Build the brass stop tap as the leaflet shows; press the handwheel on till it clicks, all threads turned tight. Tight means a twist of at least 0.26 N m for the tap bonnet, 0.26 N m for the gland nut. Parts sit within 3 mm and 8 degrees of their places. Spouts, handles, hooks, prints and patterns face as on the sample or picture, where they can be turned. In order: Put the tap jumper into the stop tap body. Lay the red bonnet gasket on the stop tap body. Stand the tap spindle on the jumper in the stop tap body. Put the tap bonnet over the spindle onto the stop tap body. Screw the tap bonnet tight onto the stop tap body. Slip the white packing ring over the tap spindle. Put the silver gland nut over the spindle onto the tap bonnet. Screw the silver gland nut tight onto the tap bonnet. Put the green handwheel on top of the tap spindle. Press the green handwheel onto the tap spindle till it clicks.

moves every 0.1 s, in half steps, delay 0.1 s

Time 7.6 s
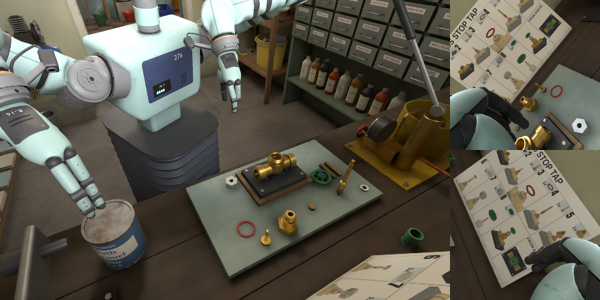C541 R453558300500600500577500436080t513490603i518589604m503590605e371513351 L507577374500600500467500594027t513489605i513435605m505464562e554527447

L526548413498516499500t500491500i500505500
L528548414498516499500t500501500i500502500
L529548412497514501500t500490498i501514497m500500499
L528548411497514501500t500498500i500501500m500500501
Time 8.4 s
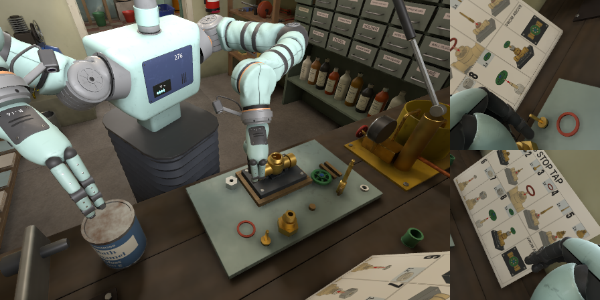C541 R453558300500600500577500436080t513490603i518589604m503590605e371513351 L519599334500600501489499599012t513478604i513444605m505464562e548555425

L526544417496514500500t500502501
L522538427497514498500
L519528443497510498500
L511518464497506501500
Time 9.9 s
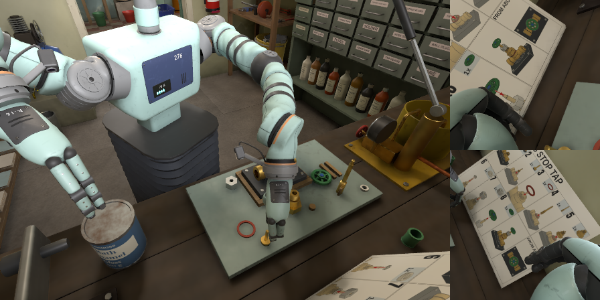C541 R453558300500600500577500436080t513490603i518589604m503590605e371513351 L525610314500600500501500600015t513480605i513442605m505464563e532565411

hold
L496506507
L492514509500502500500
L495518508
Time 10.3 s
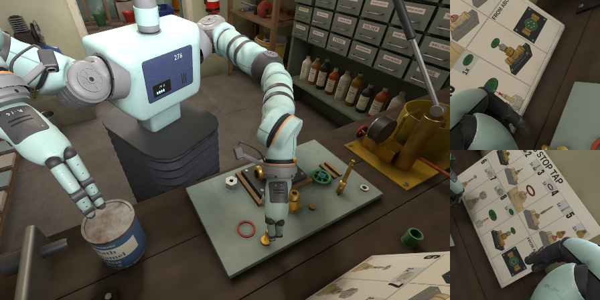C541 R453558300500600500577500436080t513490603i518589604m503590605e371513351 L524611315500600500501500600015t513480605i513442605m505464563e532566412

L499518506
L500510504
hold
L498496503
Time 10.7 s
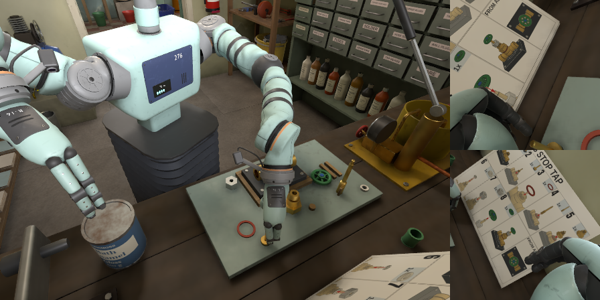C541 R453558300500600500577500436080t513490603i518589604m503590605e371513351 L524614315500600500501500600015t513480605i513442605m505464563e532568412

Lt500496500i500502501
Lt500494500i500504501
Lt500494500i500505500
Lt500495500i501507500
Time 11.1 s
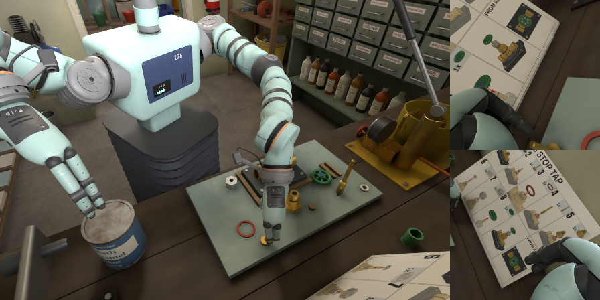C541 R453558300500600500577500436080t513490603i518589604m503590605e371513351 L524614315500600500501500600008t513475605i513445606m505464563e532568412

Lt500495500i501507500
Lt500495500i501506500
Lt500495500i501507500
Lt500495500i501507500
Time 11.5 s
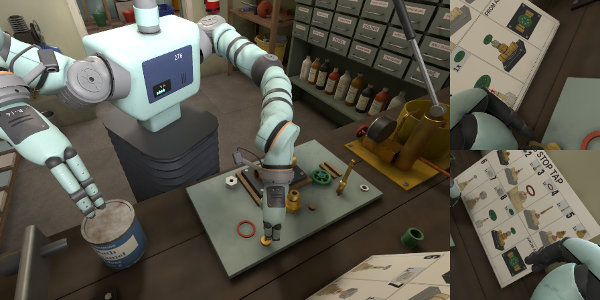C541 R453558300500600500577500436080t513490603i518589604m503590605e371513351 L524614315500600500501500600000t513470605i514452606m505464563e532568412

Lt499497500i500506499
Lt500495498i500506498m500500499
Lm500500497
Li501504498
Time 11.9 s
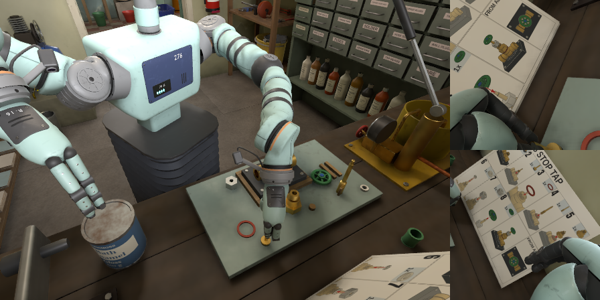C541 R453558300500600500577500436080t513490603i518589604m503590605e371513351 L524614315500600500501500600000t513470605i513454606m505464562e532568412

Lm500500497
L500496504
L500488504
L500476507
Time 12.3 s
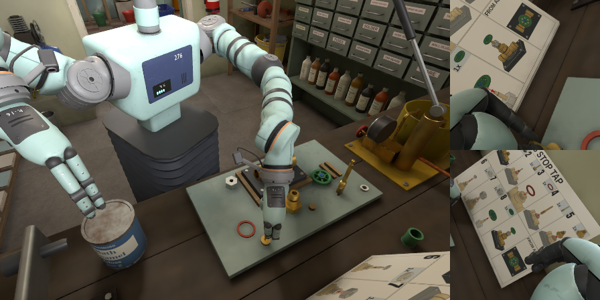C541 R453558300500600500577500436080t513490603i518589604m503590605e371513351 L524614315500600500501500600000t513469604i514453606m505464559e532567412

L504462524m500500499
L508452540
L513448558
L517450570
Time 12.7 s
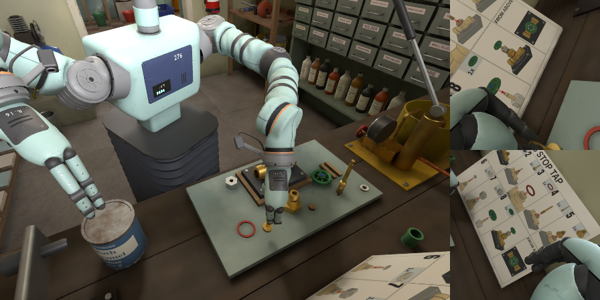C541 R453558300500600500577500436080t513490603i518589604m503590605e371513351 L526605322500600500501500600000t513469604i514453606m505464558e542563419

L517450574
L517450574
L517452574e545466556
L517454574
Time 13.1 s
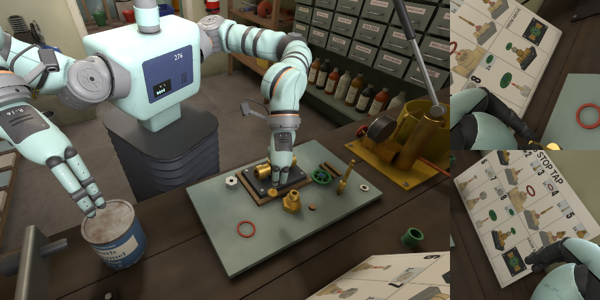C541 R453558300500600500577500436080t513490603i518589604m503590605e371513351 L529594338500600499501501600000t513469604i514453606m505464558e554557432

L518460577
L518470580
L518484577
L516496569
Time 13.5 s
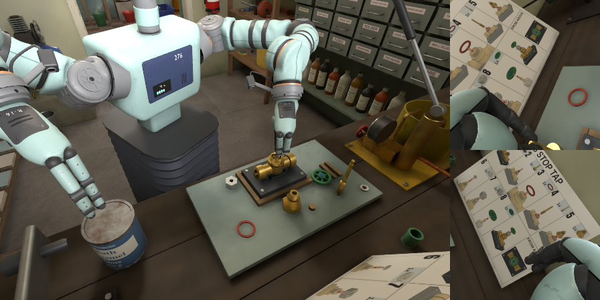C541 R453558300500600500577500436080t513490603i518589604m503590605e371513351 L533589355500600499501501600000t513469604i514453606m505464558e562553447

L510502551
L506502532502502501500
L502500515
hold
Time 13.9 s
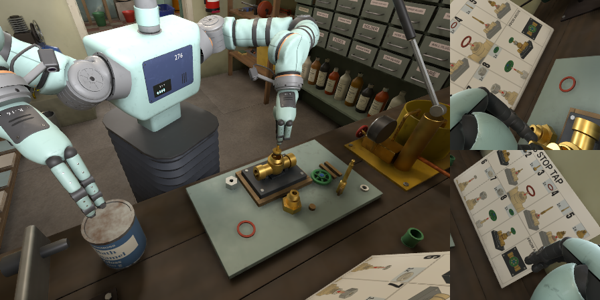C541 R453558300500600500577500436080t513490603i518589604m503590605e371513351 L535589362500600500502500600000t513469604i514453606m505464558e564553453

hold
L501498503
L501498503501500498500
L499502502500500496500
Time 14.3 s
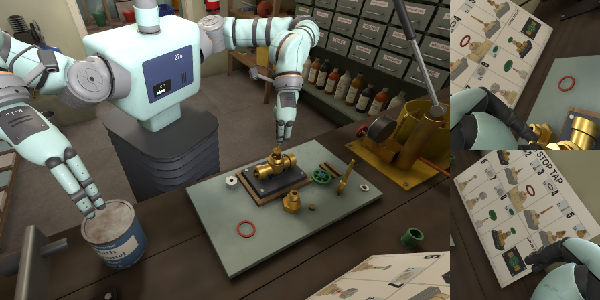C541 R453558300500600500577500436080t513490603i518589604m503590605e371513351 L535590362500600500502499600000t513469604i514453606m505464558e564553453

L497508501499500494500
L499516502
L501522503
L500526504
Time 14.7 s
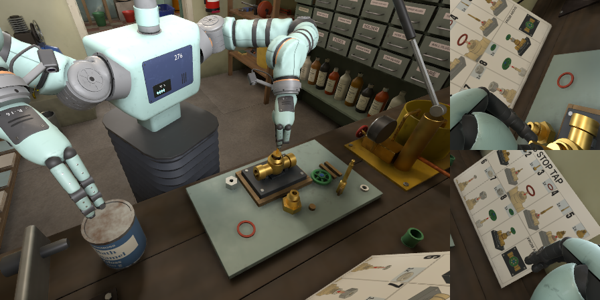C541 R453558300500600500577500436080t513490603i518589604m503590605e371513351 L535593362503600500502500600000t513469604i514453606m505464558e564555453

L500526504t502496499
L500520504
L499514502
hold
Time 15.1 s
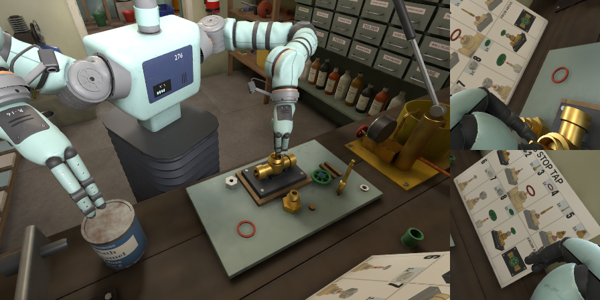C541 R453558300500600500577500436080t513490603i518589604m503590605e371513351 L535599362503600500502500600000t514469605i514453606m505464558e564558453

L501500503
hold
hold
Lt500497499i500503499
Lt500499500i500501500
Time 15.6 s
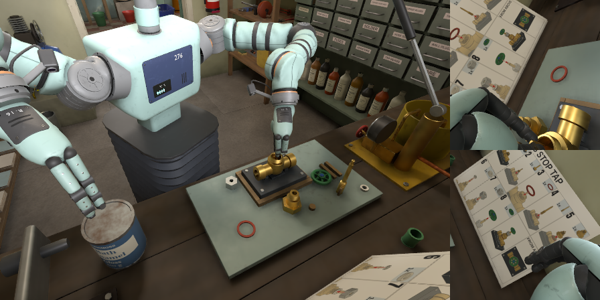C541 R453558300500600500577500436080t513490603i518589604m503590605e371513351 L535599362503600500502500600000t514469605i514453606m505464558e564558453

Lt500501500i500499500
Lt500501500i500499500
Lt500502500i500498500
Lt500503500i500497500
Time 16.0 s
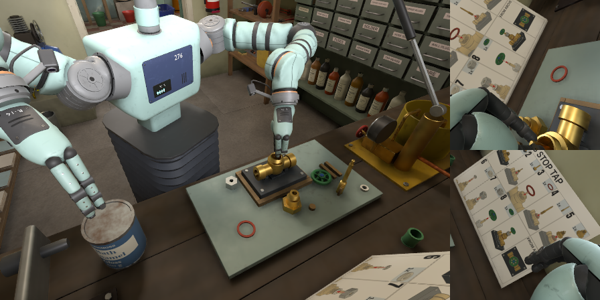C541 R453558300500600500577500436080t513490603i518589604m503590605e371513351 L535599362503600500502500600001t514471605i514452606m505464558e564558453

Lt500505500i499494500m500500501
Lm500500502
Lt499502500
Lm500500502
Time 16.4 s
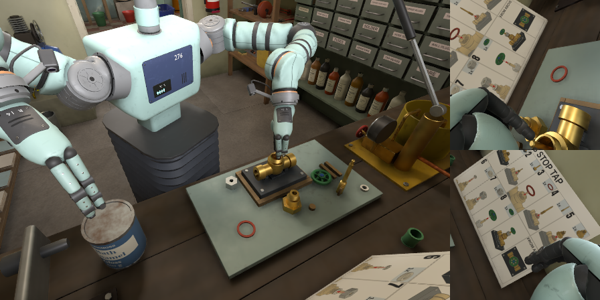C541 R453558300500600500577500436080t513490603i518589604m503590605e371513351 L535599362503600500502500600008t513475605i513446606m505464560e564558453

Lm500500502
Lm500500502
hold
L500492504
L500486504
L499478502499500502500
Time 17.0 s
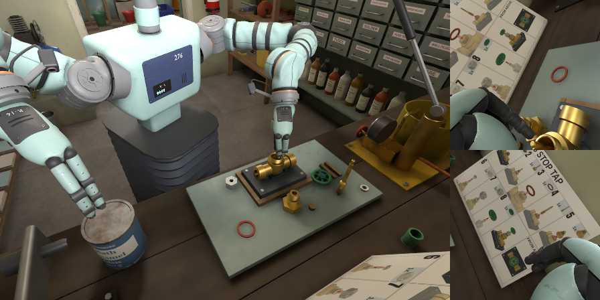C541 R453558300500600500577500436080t513490603i518589604m503590605e371513351 L535598362503600500502500600008t513475605i513446606m505464562e564558453

L499472502500500504500
L501474503
L501482503
L500490504
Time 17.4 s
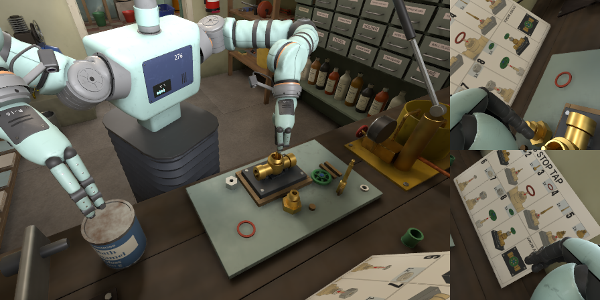C541 R453558300500600500577500436080t513490603i518589604m503590605e371513351 L535593362501600500502500600008t513475605i513446606m505464562e564555453

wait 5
L499498502
hold
L501498503
hold
hold
hold
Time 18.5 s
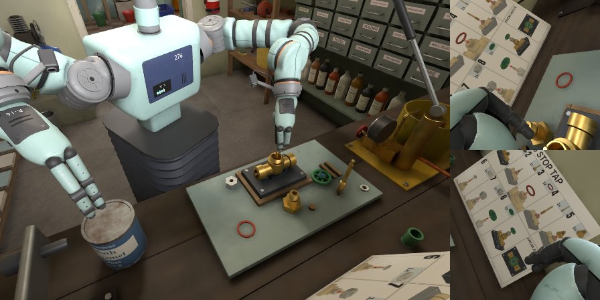C541 R453558300500600500577500436080t513490603i518589604m503590605e371513351 L535593362501600500502500600008t513475605i513446606m505464562e564555453

Lt500504501i500495501
Lt499514502i499484502
Lt500526501i500473500
Lt500530498i500472497
Lt501523496i501481496
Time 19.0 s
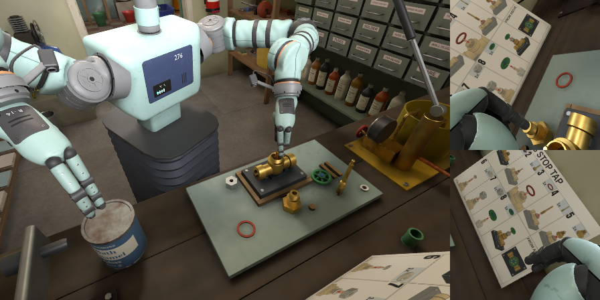C541 R453558300500600500577500436080t513490603i518589604m503590605e371513351 L535593362501600500502500600043t512498606i512420607m505464562e564555453

hold
hold
hold
hold
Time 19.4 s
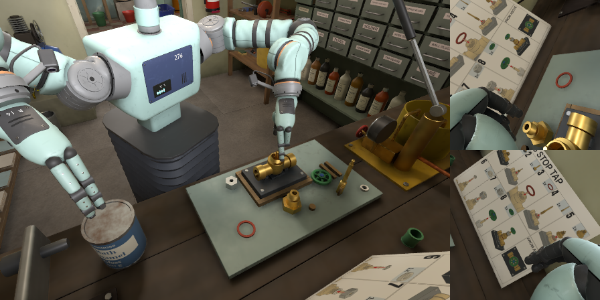C541 R453558300500600500577500436080t513490603i518589604m503590605e371513351 L535593362501600500502500600061t513510603i513411604m505464562e564555453

L499496502t500498501i500501500
L494494494t500491500i500506502
L488492485t500486496i500510497
L480492468t500485489i500515490
L471496449500502500500t500494493
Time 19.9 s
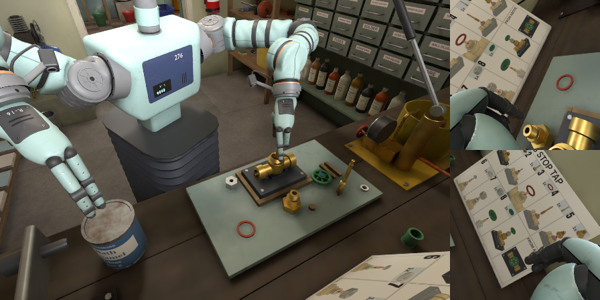C541 R453558300500600500577500436080t513490603i518589604m503590605e371513351 L533593359501600500502500600044t513499602i513421605m505464562e563554448

L462516436t500497494i500502494
L459538430t500498498i500499500
L461554431497502501500t500496498i500501501m500500499
L462564433t500499500i500501500m500500501
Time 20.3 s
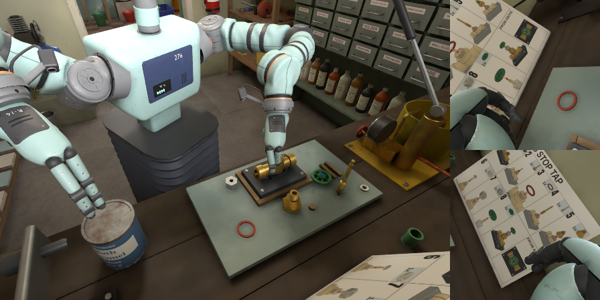C541 R453558300500600500577500436080t513490603i518589604m503590605e371513351 L525599344500600501503499600035t513493595i513427596m505464562e555559433

L462568436498502499500t500499500i500503499m500500499
L465568440498502499500m500500498
L469558448m500500497
L474546458497502501500m500500497
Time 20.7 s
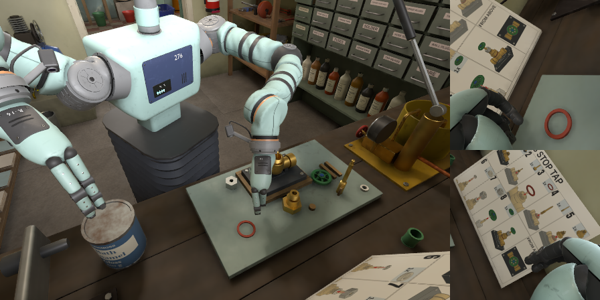C541 R453558300500600500577500436080t513490603i518589604m503590605e371513351 L517614329500600501505499600033t513492594i513430596m505464560e543568421

L482530472
L491516485m500500498
L496506495
L499500502498500499500
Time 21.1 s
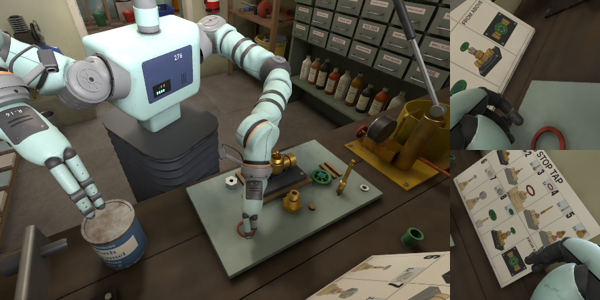C541 R453558300500600500577500436080t513490603i518589604m503590605e371513351 L514620323500600501506499600032t513492594i513430596m505463558e538572417

hold
hold
L498504503
L498510503
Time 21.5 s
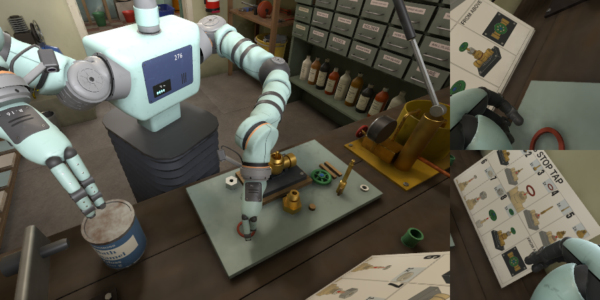C541 R453558300500600500577500436080t513490603i518589604m503590605e371513351 L514620323500600500506500600032t513492594i513430596m505464557e538572417

L499512502i500499500m500500501
L501514503
L500516504
L500514504
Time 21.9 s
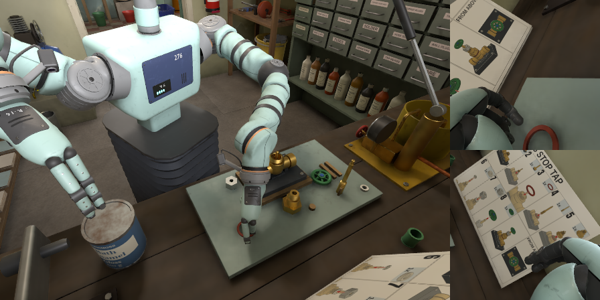C541 R453558300500600500577500436080t513490603i518589604m503590605e371513351 L514624323500600500506500600033t513492594i513429596m505464558e538574417

L499512502
L499510502
hold
hold
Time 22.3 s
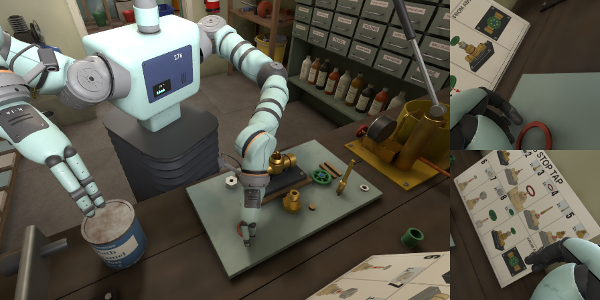C541 R453558300500600500577500436080t513490603i518589604m503590605e371513351 L514626323500600499506501600033t513492594i513429595m505464558e537575417

hold
Lm500500501
hold
L500508504
hold
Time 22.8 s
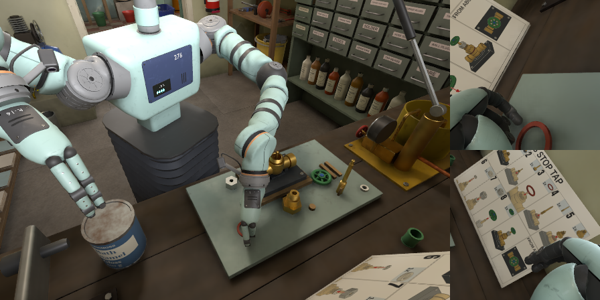C541 R453558300500600500577500436080t513490603i518589604m503590605e371513351 L514626323500600500506500600033t513492594i513429595m505464559e537575417

hold
L501504503
L501500503
hold
hold
L500500504t500499500
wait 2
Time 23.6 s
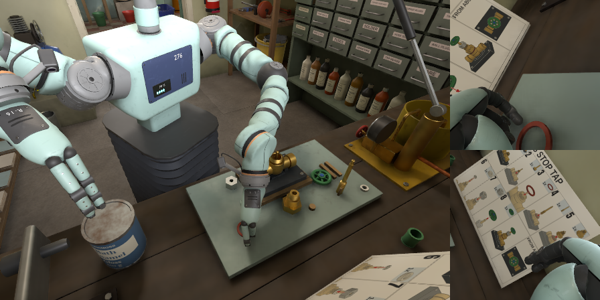C541 R453558300500600500577500436080t513490603i518589604m503590605e371513351 L514626323500600500506500600033t513492594i513429595m505464559e537575417

L498498503t500499500i500501500
L498494503t500497499i500503499m500500498
hold
L501496503m500500497
Lt500498499i500502499
Lt500502499i500497500m500500505
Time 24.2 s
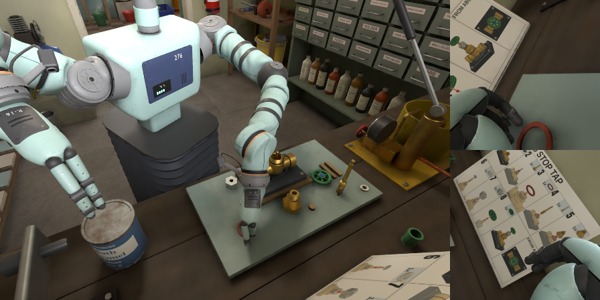C541 R453558300500600500577500436080t513490603i518589604m503590605e371513351 L514626323500600500506500600028t513489593i513433594m505463556e537575417

Lt500499499i500500499m500500505
Lt500503499i500497498m500500505
Li500499498
hold
hold
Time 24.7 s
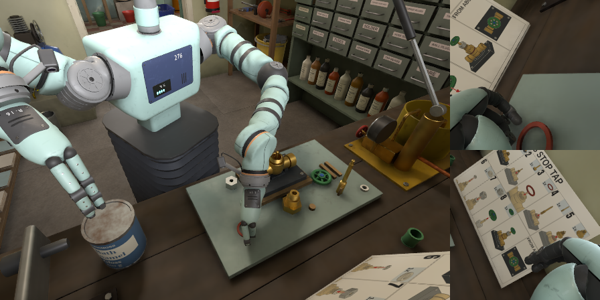C541 R453558300500600500577500436080t513490603i518589604m503590605e371513351 L514626323500600500506500600032t513491592i513430592m505464562e537575417

L500498504
L500502504
L500504504
L498504503
L498502503
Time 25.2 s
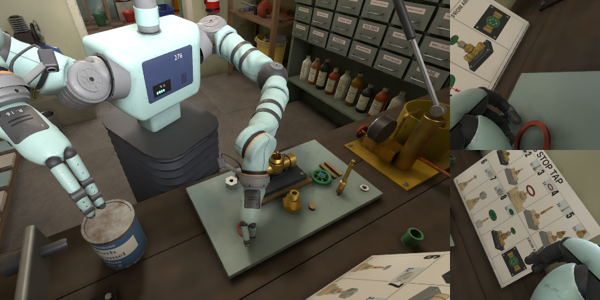C541 R453558300500600500577500436080t513490603i518589604m503590605e371513351 L514626323500600500506500600032t513491591i513430592m505464562e537575417

hold
Lt500498499i500503500
Lt501495499i501505500
hold
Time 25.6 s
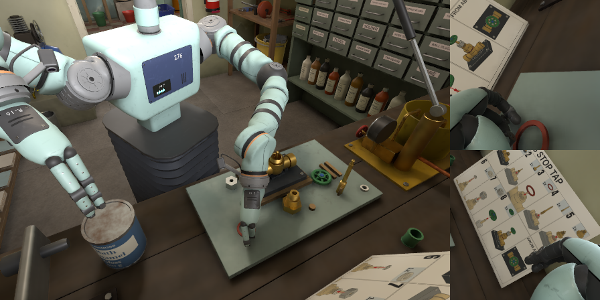C541 R453558300500600500577500436080t513490603i518589604m503590605e371513351 L514627323500600500506500600030t513490591i513431591m505464562e537576417

Lt501495500i501505500
Lt500496500i500505500
Lt500497500i500505500
Lt500502500i500501500
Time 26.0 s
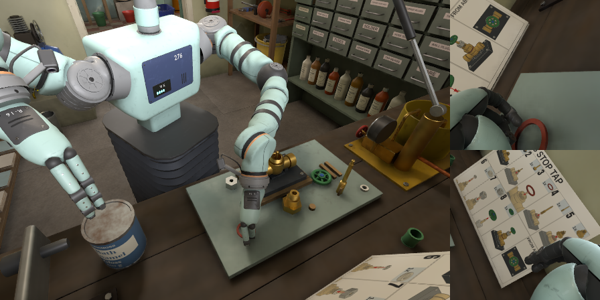C541 R453558300500600500577500436080t513490603i518589604m503590605e371513351 L514627323500600500506500600023t513485591i513435591m505464562e537576417

Lt500501500m500500499
Li500501500m500500498
Lt500499500
Lm500500498
Li500502500
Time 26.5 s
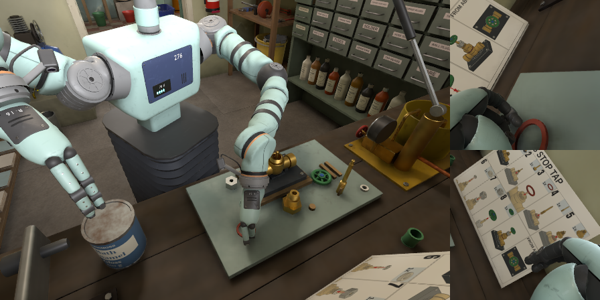C541 R453558300500600500577500436080t513490603i518589604m503590605e371513351 L514627323500600500506500600024t513486591i513435591m505464559e537576417

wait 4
L501496503
L501494503
L500494504t500499500
L500494504t500498500
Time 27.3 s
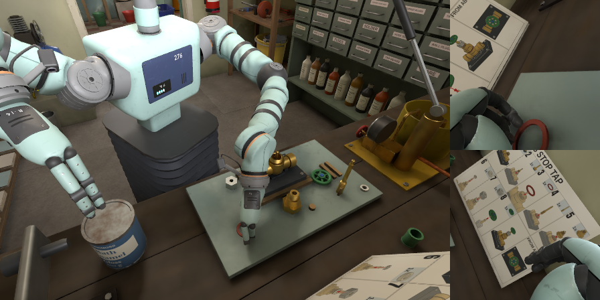C541 R453558300500600500577500436080t513490603i518589604m503590605e371513351 L514627323500600500506500600023t513486591i513436591m505464559e537575417

L500494504i500501500
L501492503
L501488503
L500482504i500502500
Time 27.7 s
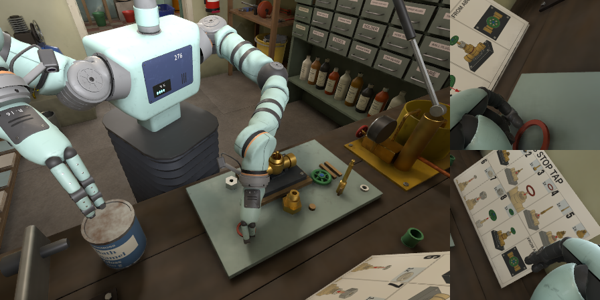C541 R453558300500600500577500436080t513490603i518589604m503590605e371513351 L514626323500600500506500600023t513485591i513436591m505464559e538575417

L505470515
L514458527
L523448543500498500500
L529442556
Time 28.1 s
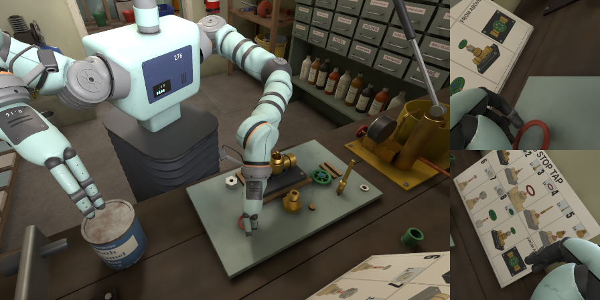C541 R453558300500600500577500436080t513490603i518589604m503590605e371513351 L516619327500600500506500600022t513485591i513437592m505464559e544571421

L532440562
L532442562500498500500
L533442561
L533442561502498501500
